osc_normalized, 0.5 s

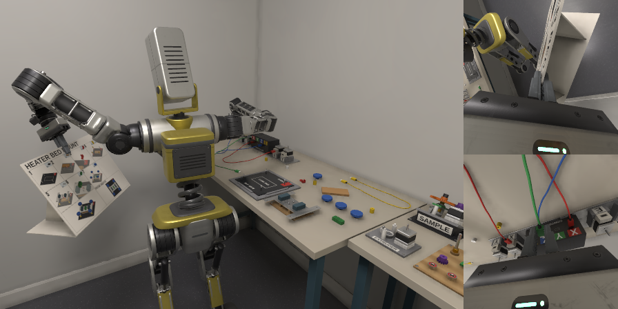R 473 -509 119, -1 -37 -93, 100 -4 0, 15. L 219 420 220, -39 -33 -86, 44 75 -49, 3. Base. Camera -1024 243 573, 87 -38 -32, -40 -92 0

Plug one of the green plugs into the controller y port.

[0.226, -0.207, -0.329, -0.013, 0.009, 0.188, 1.00, 0.000, 0.000, 0.000, 0.000, 0.000, 0.000, 1.00, 0.000, 0.000, 0.000]
